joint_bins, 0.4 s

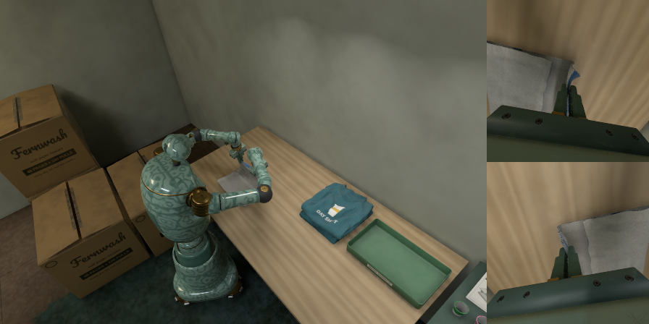R joints 89 26 -79 95 113 -115 12, 537 -101 105, 9 0 -100, -100 -4 -9, 4. L joints 87 28 -77 97 114 -119 19, 534 117 107, 9 2 -100, 99 4 9, 5. Torso joints 266. Base. Camera -150 -1202 1428, 35 66 -67, 81 -57 -14

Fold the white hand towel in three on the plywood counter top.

127 126 129 122 127 129 124 10 127 126 129 122 127 129 124 12 128 68 128 128
